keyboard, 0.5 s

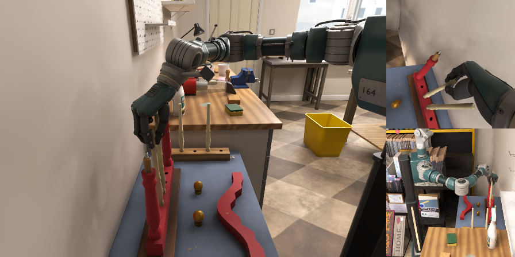R -101 254 497, -6 100 -2, -73 -6 -68, 2, tips 15 37 124, 25 58 126, 6 51 125, -10 43 56, -22 41 51. Base. Camera 1295, -1 41 91, 100 1 0

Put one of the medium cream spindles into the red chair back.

> r12 z18 thumb -1 -10 0 index 0 12 0 middle 0 14 0 ring 0 -1 4 little 0 -1 3
